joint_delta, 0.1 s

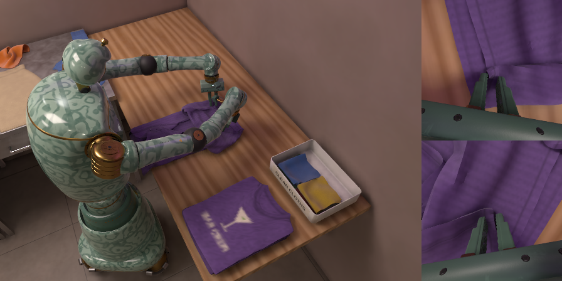R joints 83 2 -66 40 112 -112 -62, 608 -45 826, -18 21 -96, 74 67 1, 16. L joints 82 12 -65 42 112 -106 -51, 638 121 825, -9 -26 -96, -94 35 0, 16. Torso joints 254. Base. Camera 119 -980 1984, 26 59 -77, 89 -45 -3

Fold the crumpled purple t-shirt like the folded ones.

R501497500494500500498497 L503494501487499500494498
